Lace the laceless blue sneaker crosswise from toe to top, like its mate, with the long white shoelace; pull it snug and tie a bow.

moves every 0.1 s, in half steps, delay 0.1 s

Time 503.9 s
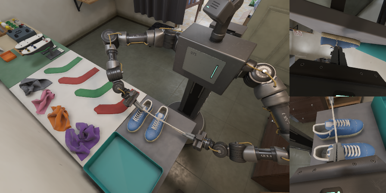C556 R487699362563569464450500413001e441624446 L552716325421531553444500417001e659658278

R495500503
L505502497
hold
hold
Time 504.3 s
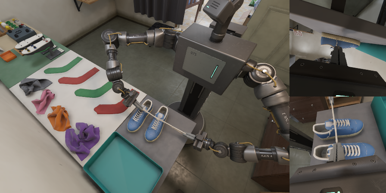C556 R486699362563569464450500413001e441624447 L553716325421531553444499417001e659657278

hold
R493498504 L506502495
L508502494
R493498504
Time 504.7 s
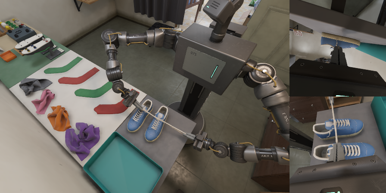C556 R486699362563569464451500413001e441624447 L553716324421531553444499417001e659657278

hold
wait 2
R497500499503500505500 L500506500496498493500
R501500497505500511500 L494508501492498488500
R507502492509500518500 L485510505487498479500
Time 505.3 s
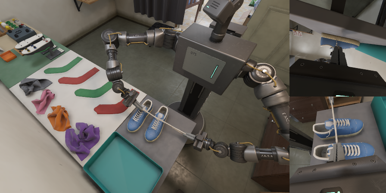C556 R486699362562570465451500413001e441624446 L552717324421533552444500417001e659657278

R515504486513500521500 L478512509483498475500
R525506479516500528500 L472514512480498470500e443474479
R528506475518500531500 L472514512480498470500e434472479
R527506473519500533500 L473514509480498470500e424472482
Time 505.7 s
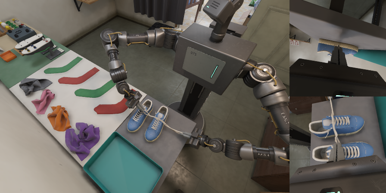C556 R490700359550582471450500413001e442619438 L548719326428551547446500416001e652654275

R526510476518500531500 L474514511481498471500e419472485
R525516479515500526500 L478510509484498477500
R520524481512500519500 L483508506487498482522
R512532483506500513500 L491504504493498490500
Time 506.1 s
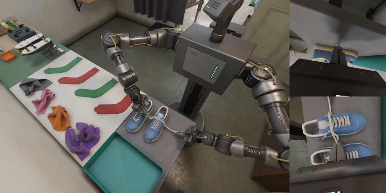C556 R495703354533592481451500413001e447612421 L543722328438568539447500415001e638649272

R508536485e513512462
R505536488 L500500500
R504532489500500500500
R501526493
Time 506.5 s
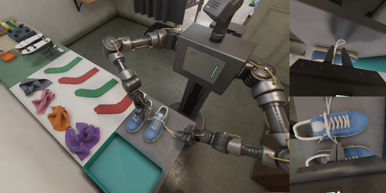C556 R496709352530594483451500413001e450614413 L543722328440571537447499415023e634647272

R501516493500500500519 L500498500
R501508497 L504494498
L509488496
L517478489
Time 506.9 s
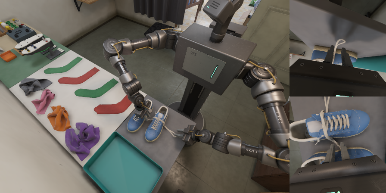C556 R496713350530594483451500413020e450617411 L543721328440571537447500415023e634647272

L522466487500500500540
L529450486500500500540
L530438487500500500540
R501492502 L530426492500500500540
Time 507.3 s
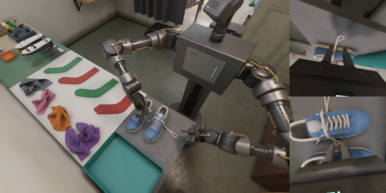C556 R496712350530594483451500413020e450617411 L548714325439571537448499415037e640643271

R497482504 L524416495500500500540
R493468504 L521408498500500500540e529430499
R492460506 L520408499500502500537
R488448508 L520406499
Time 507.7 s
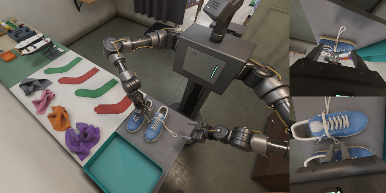C556 R496708351530594483451500413020e450615412 L552698324439570537448499415095e647632271

R485438510500500500540 L520406499
R476430514500500500540 L518414500
R470430521500500500540e498448541 L516428501501500497500
R458430528500500500540 L512448501
